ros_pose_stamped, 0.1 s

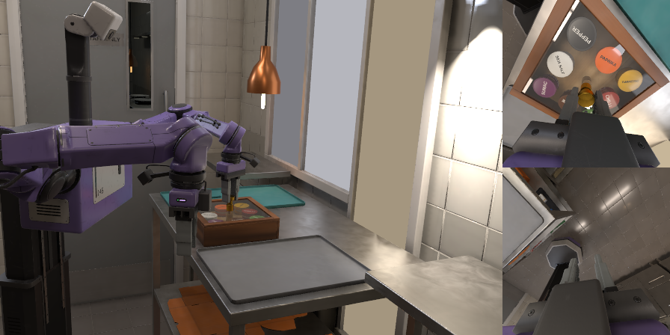R 453 -354 197, 0 0 -100, 6 -100 0, 32. L 421 276 112, 0 0 -100, 50 87 0, 30. Base. Camera 695 -1203 561, -13 97 -22, 99 15 4
right_pose: {position: {x: 0.4532, y: -0.3538, z: 0.1967}, orientation: {x: 1.000, y: 0.031, z: 0.001, w: 0.002}}
right_gripper: {position: 0.0321}
left_pose: {position: {x: 0.4210, y: 0.2757, z: 0.1118}, orientation: {x: -0.257, y: -0.966, z: 0.000, w: 0.001}}
left_gripper: {position: 0.0304}
base: {forward: 0.0000, left: 0.0000, turn_left: 0.000}

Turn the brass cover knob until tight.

right_pose: {position: {x: 0.4534, y: -0.3537, z: 0.1966}, orientation: {x: 1.000, y: 0.031, z: 0.000, w: 0.002}}
left_pose: {position: {x: 0.4211, y: 0.2756, z: 0.1117}, orientation: {x: -0.357, y: -0.934, z: 0.000, w: 0.001}}
left_gripper: {position: 0.0214}
